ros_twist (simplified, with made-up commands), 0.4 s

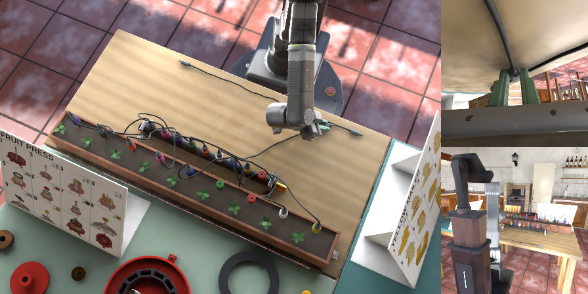R 363 215 17, -40 58 -71, -83 -56 0, 15. Base. Camera 1107 189 1519, -34 -16 -92, -36 93 -3

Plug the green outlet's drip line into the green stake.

twist: {linear: {x: 0.003, y: -0.002, z: 0.024}, angular: {x: -0.09, y: -0.06, z: 0.02}}
gripper: {position: 0.000}
cmd_vel: {linear: {x: 0.000, y: 0.000}, angular: {z: 0.000}}
